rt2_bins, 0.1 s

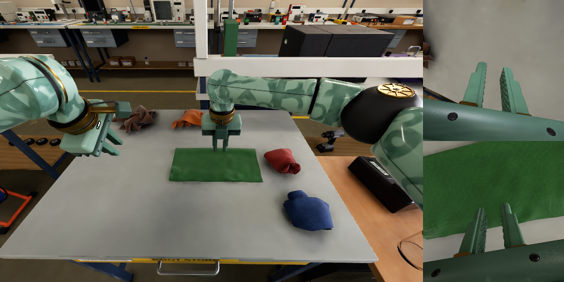R 573 -28 885, -1 0 -100, 0 -100 0, 20. L 491 249 974, 35 0 -94, -94 1 -35, 20. Base. Head 0 43. Camera 197 0 1269, 73 0 -68, 0 -100 0

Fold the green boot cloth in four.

0 128 128 128 128 128 128 209 128 128 128 128 128 128 209 128 128 128 128 128
